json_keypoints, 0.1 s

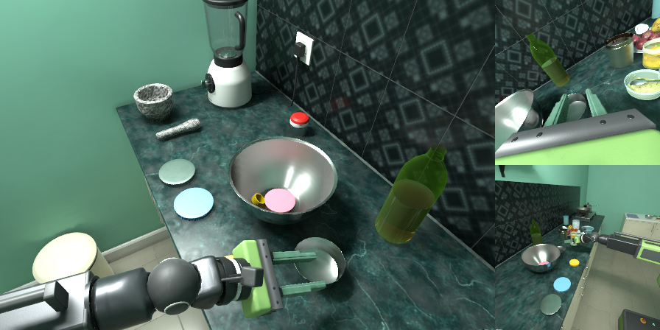R 222 888 117, 17 90 -40, 93 -28 -23, 40. Camera 399 655 646, -63 35 -69, 48 88 0
{"arm": {"points": [200.9, 780.4, 165.3, 193.4, 896.8, 124.1, 249.7, 880.0, 110.5]}}

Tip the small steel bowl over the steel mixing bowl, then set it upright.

{"arm": {"points": [197.4, 764.2, 176.3, 190.4, 883.7, 144.6, 247.0, 868.0, 130.5]}}
